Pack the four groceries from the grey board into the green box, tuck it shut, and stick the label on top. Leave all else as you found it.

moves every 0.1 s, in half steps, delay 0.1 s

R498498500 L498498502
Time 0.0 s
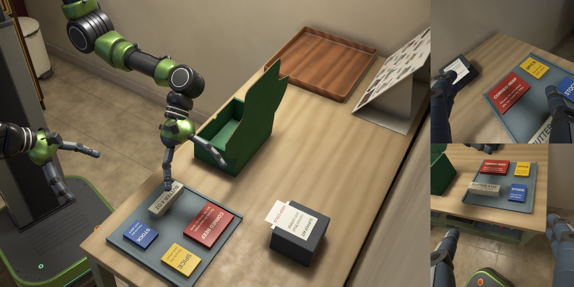C545 R419706429570569483473504404126t500425646i512574647m488574647e302662468 L491699424540555427409535477126t500575645i512426647m488426647e415657520

R483500483500506502500 L486498513498496504500
R462500453502512506500 L467498529498490510500
R439500424504520510500 L450500550497484516500
R425500407506526512500 L440500564495478518500
R416502399506528512500 L441500572493476520500
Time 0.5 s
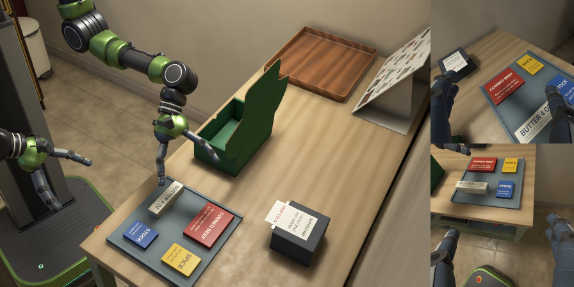C545 R412706419566572479465504406126t500425646i512574647m488574647e302662469 L486700430541557429409528471126t500575645i512426647m488426647e410659524

R416502397504530512500 L447502578493474522500
R416502395505530514500 L457504582495476524500
R418502395505530514500 L469506585495476524500
R418502393507530514500 L481508589495476522500
R418502393507530514500 L491508592493474522500
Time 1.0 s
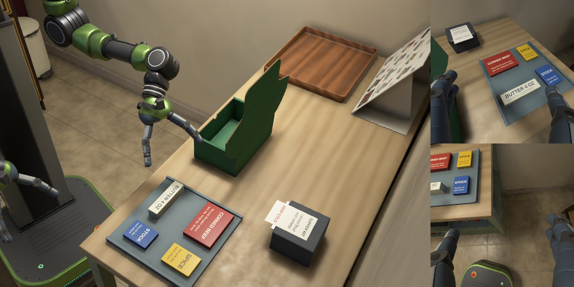C545 R391707394551580469443504418126t500425646i512574647m488574647e304662468 L476701450544562435413509451126t500575645i512426647m488426647e391662537

R418502393505530516500 L498508596493474522500
R418502395505530516500 L504508596495476522500
R424502403505528514500 L505508586497480520500
R435500418504522510500 L507508572497482516500
R456500444502516508500 L504506548496488510500
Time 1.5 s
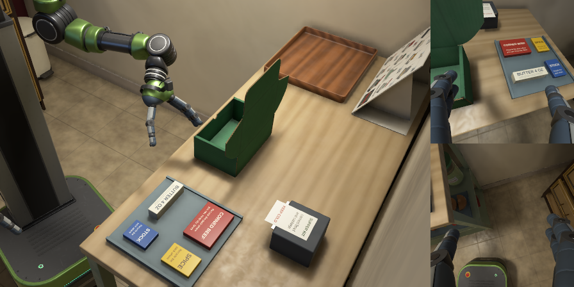C545 R375708373537585464428502430126t500425646i512574647m488574647e308662461 L476703468544566439422494438126t500575645i512426647m488426647e384662540

R477498471 L503502526
hold
hold
hold
hold
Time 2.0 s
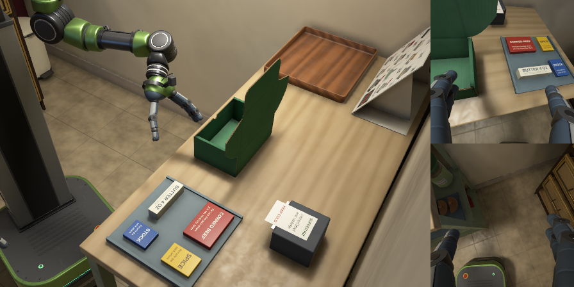C545 R371708367533587462425500434126t500425646i512574647m488574647e309662457 L477703473544566440425491435126t500575645i512426647m488426647e382662540

R498500502
hold
R496500504 L498498502
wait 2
L498498502
hold
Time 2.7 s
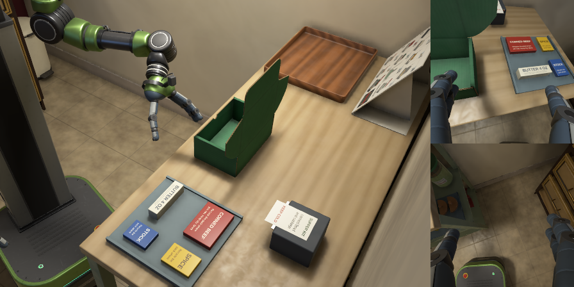C545 R371708368533587462425500434126t500425646i512574647m488574647e309662458 L477703473545566440425491435126t500575645i512426647m488426647e382662540

hold
B500501500
B501506503
B501515507
B502526512
B503536517
B504545521
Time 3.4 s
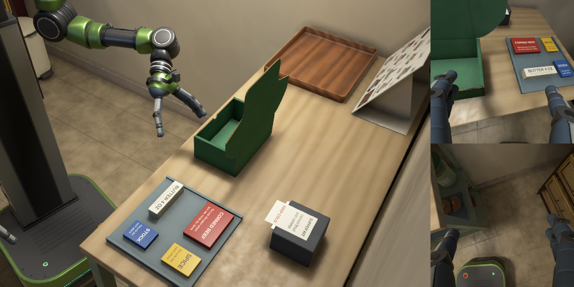C545 R378709371534587463426501433126t500425646i512574647m488574647e315662461 L481703478546567441426492433126t500575645i512426647m488426647e386662544

R506496506 B504552524
B504557527
B505560529
B505563530
B504563530
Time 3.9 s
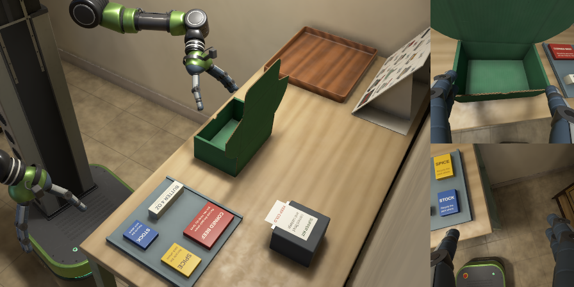C545 R415708394537587466433500426126t500425646i512574647m488574647e343662477 L508703511551567446433491426126t500575645i512426647m488426647e406662567

B504562529
B504559528
B504554526
B504547523
B504539518
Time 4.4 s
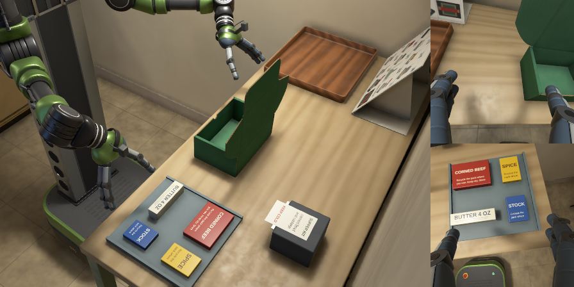C545 R454708425540587470441500419126t500425646i512574647m488574647e373662498 L534703550556566451441491420126t500575645i512426647m488426647e426662595

B503531514
B502521510
B501511506
hold
hold
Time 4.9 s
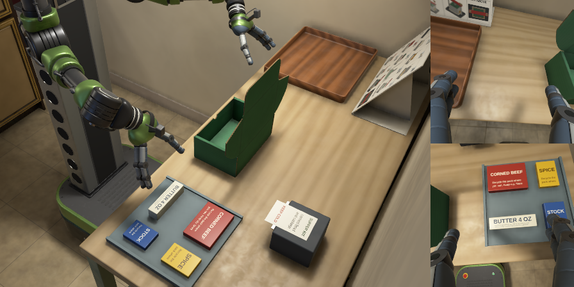C545 R470708440542587472445500416126t500425646i512574647m488574647e386662509 L544703569559566454445491417126t500575645i512426647m488426647e434662608

hold
hold
hold
hold
E491499
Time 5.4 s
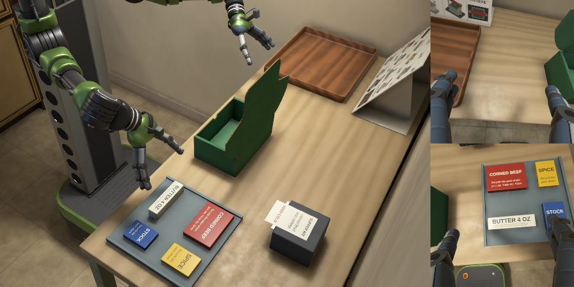C545 R469708438542587473445500416126t500425646i512574647m488574647e385662509 L543703568559566454445491417126t500575645i512426647m488426647e434662608

E468498
E436495
E403493
E377491
E363490
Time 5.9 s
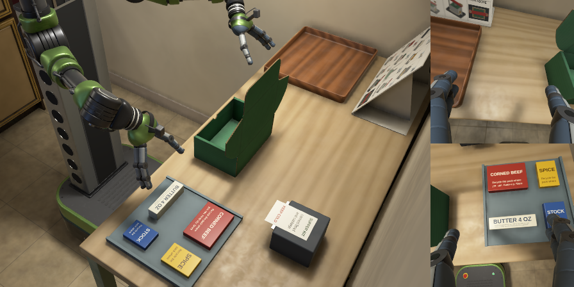C545 R470708439542587473445500416126t500425646i512574647m488574647e385662509 L543703568559566454445491417126t500575645i512426647m488426647e434662608

E363490
E376491
E402493
E438496
hold
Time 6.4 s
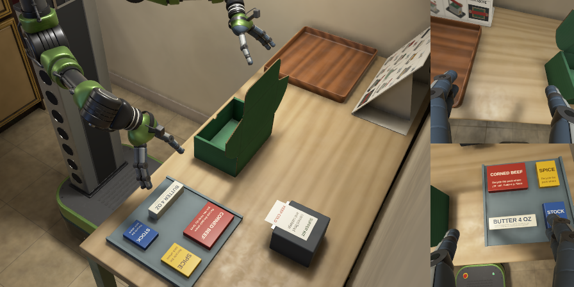C545 R470708439542587472445500416126t500425646i512574647m488574647e385662509 L543703568559566454445491417126t500575645i512426647m488426647e434662608

hold
hold
hold
hold
hold
R527500476
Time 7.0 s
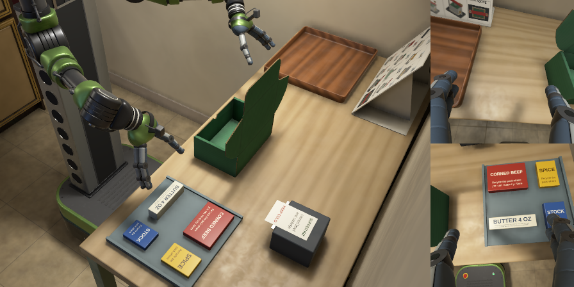C545 R470708439542587473445500416126t500425646i512574647m488574647e385662509 L543703568559566454445491417126t500575645i512426647m488426647e434662608

R557504452499500501500
R584514431
R592524422497500503500
R594536421
R589544425
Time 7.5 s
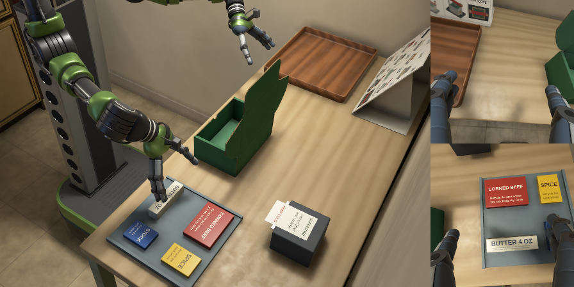C545 R484712426541587472445498416126t500425646i512574647m488574647e399657493 L543703568559567454445491417126t500575645i512426647m488426647e434662608

R575546437
R558540451497500500500
R534526472
hold
hold
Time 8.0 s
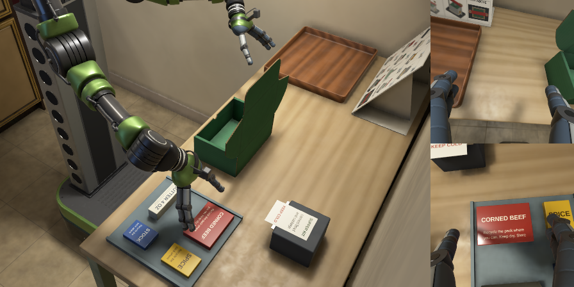C545 R498721415540587471445497416126t500425646i512574647m488574647e412649480 L543703568559567454445491417126t500575645i512426647m488426647e434662608

hold
hold
hold
hold
R500498500
hold
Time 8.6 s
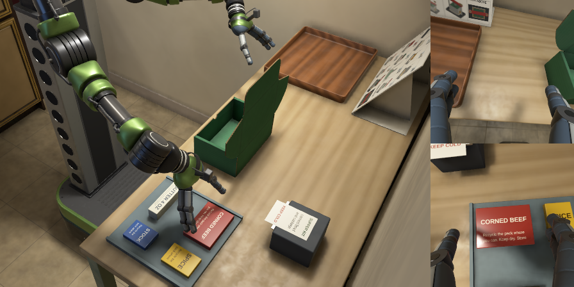C545 R498721415540587471445497416126t500425646i512574647m488574647e412649480 L543703568559566454445491417126t500575645i512426647m488426647e434662608

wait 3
R497496500
Re500508500 L499498501e501508501
Re499518501 Le500518500
Re499528504 Le500526500
Re499534504 Le500532500
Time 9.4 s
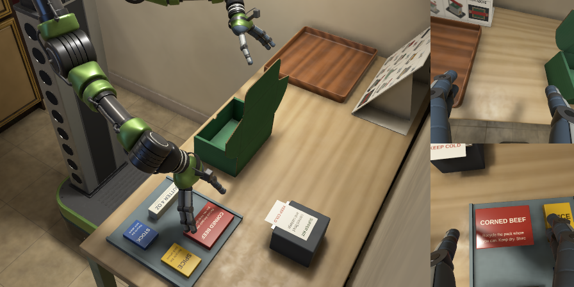C545 R498720414540587471445497416126t500425646i512574647m488574647e412650480 L543703568559566454445491417126t500575645i512426647m488426647e434663608

Re499540504 L499496501e503536500
R500496503e497544506 Le503542500
Re499548504 Le503546500
Re497550503 Le506548500
Re499550501 Le506550500
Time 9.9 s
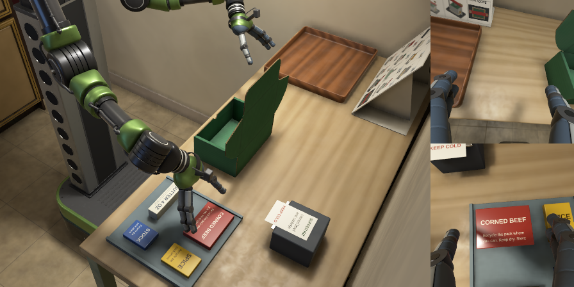C545 R499720414540587471445497416126t500425646i512574647m488574647e410660481 L543703568559567454445491417126t500575645i512426647m488426647e434671608

Re500550500 L499498501e508550500
Re501550499 Le508550500
Re501548499 Le511550500
Re503548497 Le511550500
Re503546497 Le514550500
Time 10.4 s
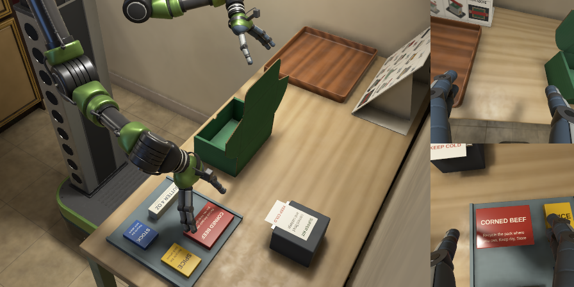C545 R499720414540587471445497416126t500425646i512574647m488574647e410673482 L543703568559567454445491417126t500575645i512426647m488426647e435684608

Re504542496 L499500501e513546501
R499500501e504534496 Le511538500
Re504526496 Le508530500
hold
Re503512497 L499500501e506514500
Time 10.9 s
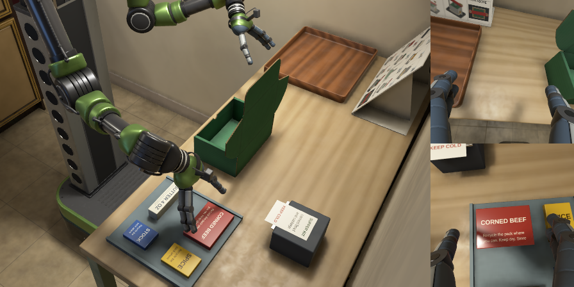C545 R499720414540587471445497416126t500425646i512574647m488574647e410680481 L543703568559567454445491417126t500575645i512426647m488426647e437692608

hold
hold
hold
hold
R506522494
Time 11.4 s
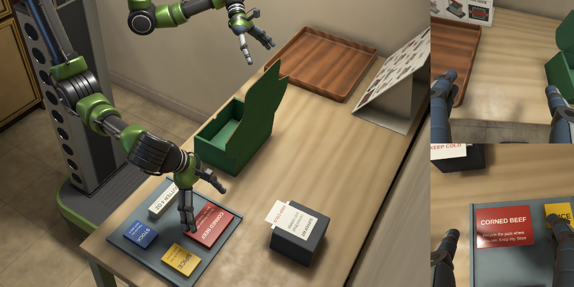C545 R499720414540587471445497416126t500425646i512574647m488574647e410682481 L543703568559566454445491417126t500575645i512426647m488426647e438693608

R511542489501502501500
R513554487
R511552489
R506546494
R501536499
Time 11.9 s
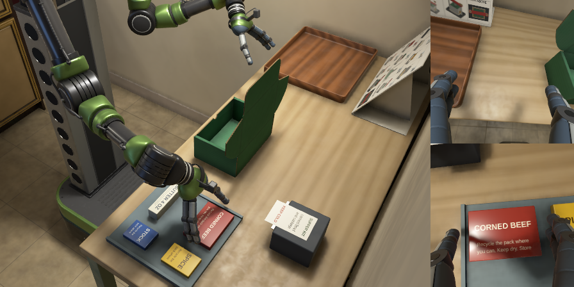C545 R501730412539587471445497417126t500425646i512574647m488574647e412680479 L543703568559567454445491417126t500575645i512426647m488426647e438693608

R497522500
hold
hold
hold
Rt500505500i500496500m500496500
Rt500513500i500488500m500488500
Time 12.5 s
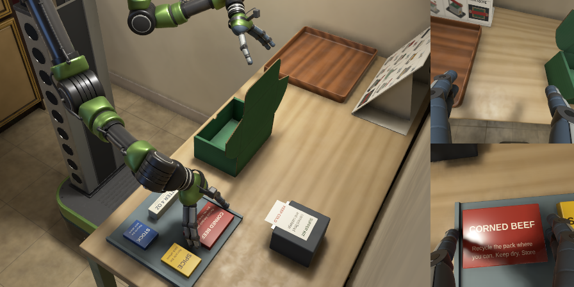C545 R501733412540587471445498417126t500424645i512574647m488574647e413680479 L543703569559566454445491417126t500575645i512426647m488426647e437693608

hold
Rt500507501i500499500m500499500
Rt500503503i500502501m500501501
Rt500507504i500499502m500498502
Rt500509504i500495502m500495502
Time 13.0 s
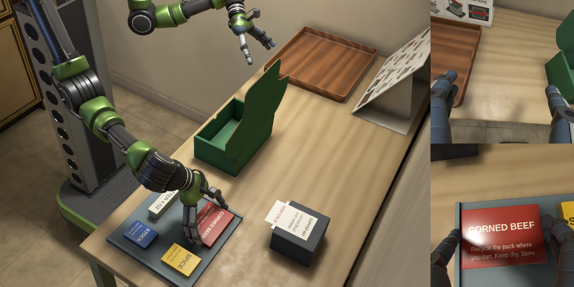C545 R501734412540587471445498417119t500431645i512567647m488567647e413680479 L543703569559566454445491417126t500575645i512426647m488426647e438693608

hold
Rt500510502m500495501
hold
hold
R494470503
R489436508
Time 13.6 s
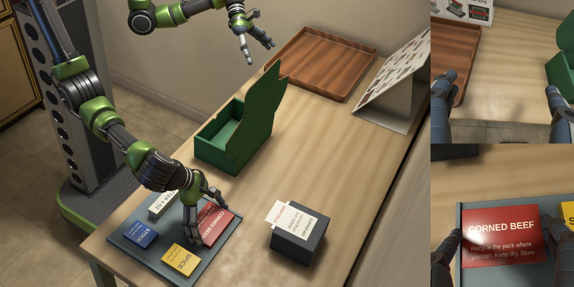C545 R501733412540587471445498417116t500432646i512565648m488566648e413680479 L543703569559566454445491417126t500575645i512426647m488426647e438693608

R474410528i500495500m500494501
R459406552m500491502
R447412572m500490502
R445420583
R455432596t500508501i500499500m500489502
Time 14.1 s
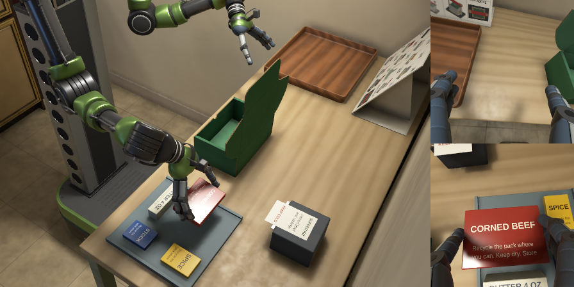C545 R494716421540587471445497417113t500434646i512561648m488567647e407684485 L543703568559566454445491417126t500575645i512426647m488426647e437693608

R473442606
R503458613
R528474616
R551488613
R562496610
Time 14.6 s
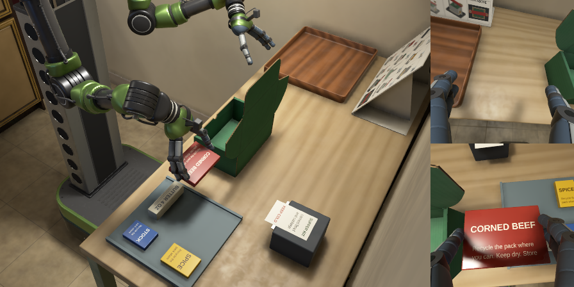C545 R494706447539587470444497417112t500435646i512561648m488567647e401690499 L543703569559566454445491417126t500575645i512426647m488426647e438693608

R568502608
R569502609
R568502608
R568502608
R569502606
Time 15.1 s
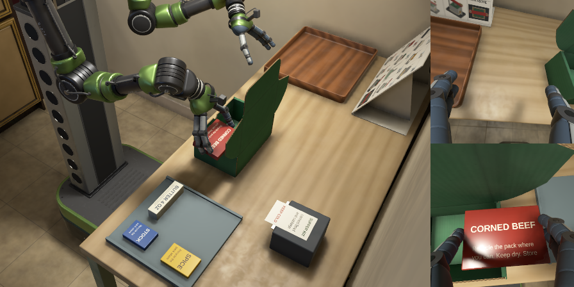C545 R508706468539587470444497417112t500435646i512561648m488567647e404690504 L543703569559567454445491417126t500575645i512426647m488426647e438693608

R568502605
R558502592
R545500574
R525500545
R511498520
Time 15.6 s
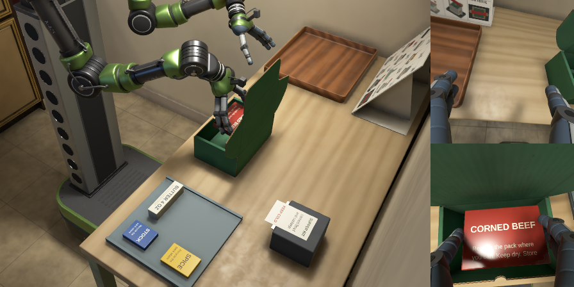C545 R521707489539587470444497417112t500435646i512561648m488567647e410688509 L543703569559567454445491417126t500575645i512426647m488426647e438693608

hold
Rm500488502
hold
hold
hold
hold
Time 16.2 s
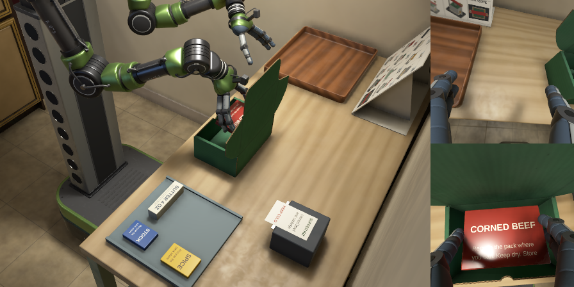C545 R522707490539587471445497417112t500435646i512561648m488567647e411688509 L543703569559566454445491417126t500575645i512426647m488426647e438693608

hold
R496496499
hold
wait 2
R496532501
R496564501
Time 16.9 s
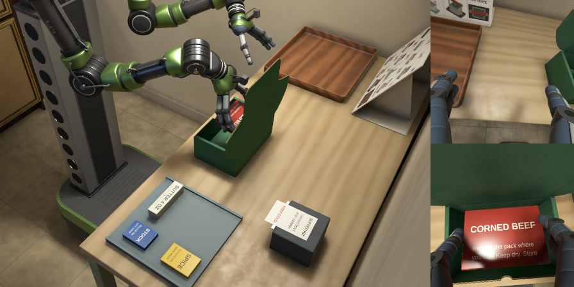C545 R522707490539587471445497417112t500435646i512561648m488567647e411688509 L543703569559566454445491417126t500575645i512426647m488426647e438693608

R496594501
R499600501
R497598500
R497584500
R496564501
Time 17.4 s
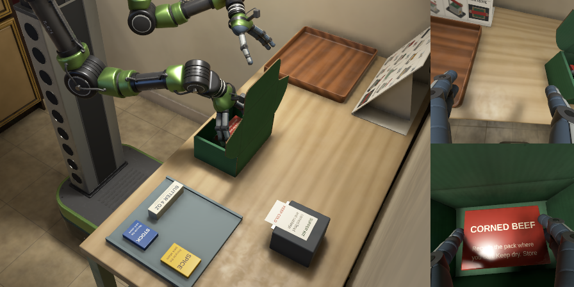C545 R522726490539587471445497417112t500435646i512561648m488567647e407689510 L543703569559566454445491417126t500575645i512426647m488426647e438693608

R496542501
R496522501t500507502m500487503
hold
hold
hold
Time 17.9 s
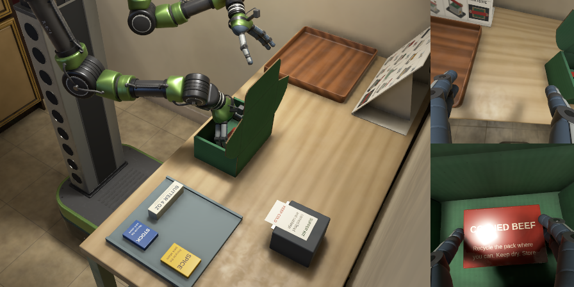C545 R522735490540587470445497417112t500434646i512561648m488567647e406690510 L543703569559566454445491417126t500575645i512426647m488426647e438693608

R500500500t500505501i500500501m500491502
R500498500t500502500i500500501m500497501
R499494499t500499500i500501500m500501500
R497486500t500498500i500502500m500502500
R497464500t500496500i500504500m500503500
R497446500t500496500i500505500m500504500
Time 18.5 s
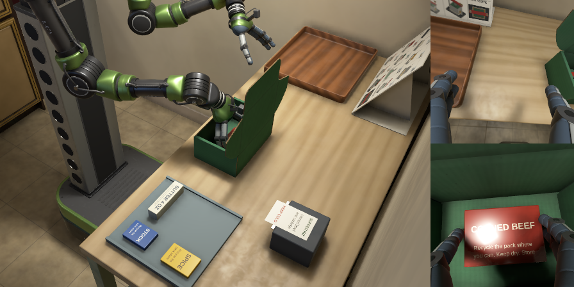C545 R522734490539587470445497417116t500433646i512563648m488569647e406690510 L543703569559566454445491417126t500575645i512426647m488426647e438693608

R499452499t500494500i500509499m500504500
Rt500495500i500508499
hold
hold
R499498501i500501500
R499492501t500504500i500496500m500495500
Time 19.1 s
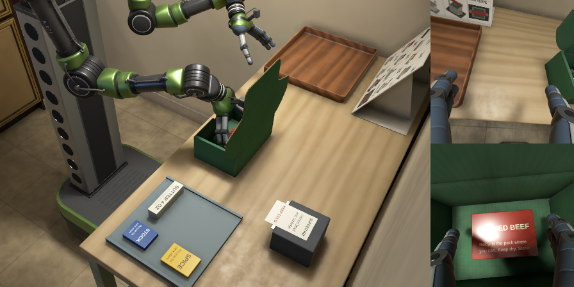C545 R522727490539587471445497417126t500425646i512574647m488574646e407690510 L543703569559566454445491417126t500575645i512426647m488426647e438693608

R499460501t500512500i500488500m500488500
R496424499m500488500
R490396490t500510499i500490499m500489499
R482388476t500510499i500490499m500489499
R463410446t500511500i500489500m500488500
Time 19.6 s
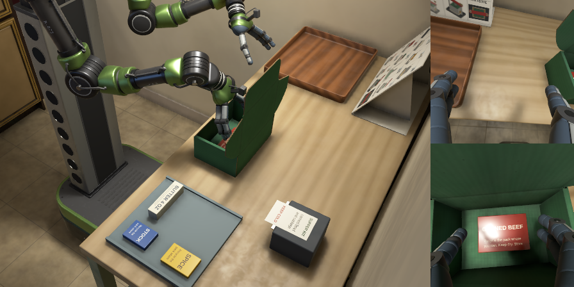C545 R521711489540587471445497417100t500440645i512558647m488557646e409689509 L543703569559566454445491417126t500575645i512426647m488426647e438693608

R445444419t500512500i500488500m500487500
R431476399499500501500t500512500i500488500m500494500
R427492392t500505500i500495500m500495500
R425500391t500505500i500495500m500495500
R425504391i500498500m500497500
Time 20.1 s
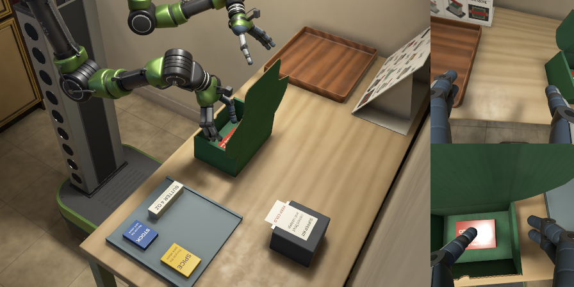C545 R509704470540587471445497417076t500453645i512545647m488546646e406689505 L543703569559566454445491417126t500575645i512426647m488426647e438693608

R425504391t500506500i500495500m500495500
R425502391499502501500t500501500i500499500m500499500
R428504391t500505500i500496500m500495500
R431506388496500501500t500499500i500501500m500500501
R440512385i500501500
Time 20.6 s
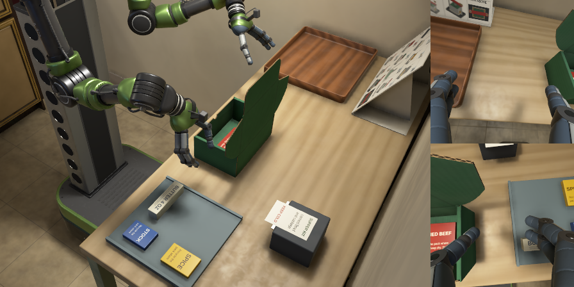C545 R493705446539587470445496417066t500458646i512541647m488541646e401690500 L543703569559566454445491417126t500575645i512426647m488426647e438693608

R448518382i500501500m500502500
R461526378
R471530377499502501500
R479536377
R483538378
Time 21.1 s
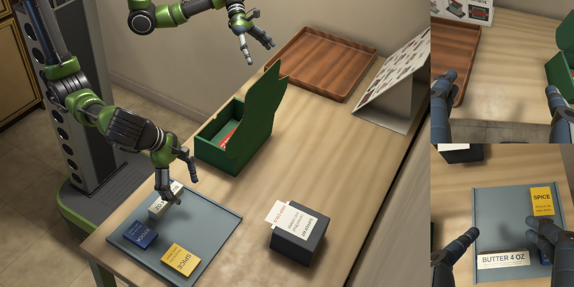C545 R484711419539587469445495417069t500457646i512542647m488543647e402687489 L543703568559566454445491417126t500575645i512426647m488426647e438693608

R486538378499500501500
R486538381496500501500
R489532395
R490526417
R494514449
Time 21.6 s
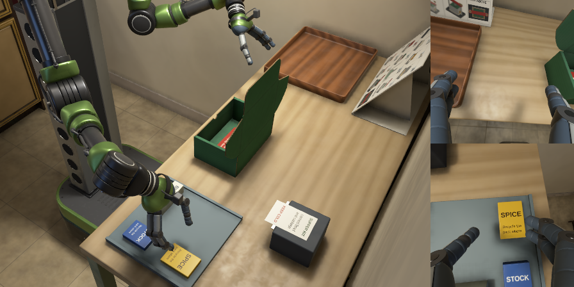C545 R481719393538587468445494417069t500457646i512542647m488543647e406678472 L543703568559566454445491417126t500575645i512426647m488426647e438693608

hold
hold
hold
hold
hold
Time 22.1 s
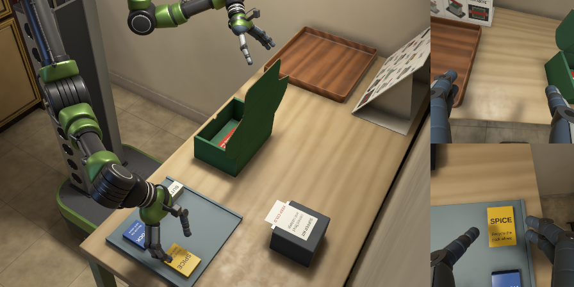C545 R481721388538587468445493417069t500457646i512542647m488543647e408675467 L543703568559566454445491417126t500575645i512426647m488426647e437693608

R500498503
R501498504
hold
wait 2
R506520497
R514540492
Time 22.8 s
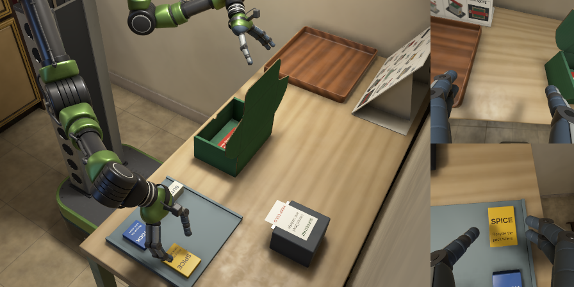C545 R481721388538587468445493417069t500457646i512542647m488543647e408675467 L543703568559566454445491417126t500575645i512426647m488426647e437693608

R516552490
R514550492
R507544496
R503536500
R499520501
